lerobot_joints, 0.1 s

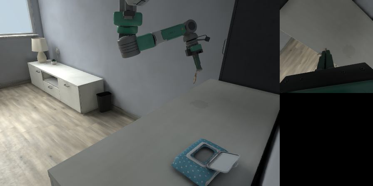R joints 7 92 -73 116 78 -92 16, 334 388 999, 27 32 -91, 96 -1 28, 2. Torso joints 13. Base. Camera 1309 -57 1260, -91 11 -39, 11 99 3
{"j1.pos": 6.9, "j2.pos": 92.0, "j3.pos": -72.8, "j4.pos": 116.0, "j5.pos": 78.2, "j6.pos": -92.0, "j7.pos": 15.6, "grip.pos": 2, "t1.pos": 13.0, "forward.pos": 0.0, "left.pos": 0.0, "turn_left.pos": 0.0}

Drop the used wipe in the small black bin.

{"j1.pos": 7.0, "j2.pos": 92.0, "j3.pos": -72.8, "j4.pos": 116.2, "j5.pos": 78.2, "j6.pos": -92.0, "j7.pos": 15.7, "grip.pos": 1, "t1.pos": 13.0, "forward.pos": -24.9, "left.pos": -23.0, "turn_left.pos": 3.4}
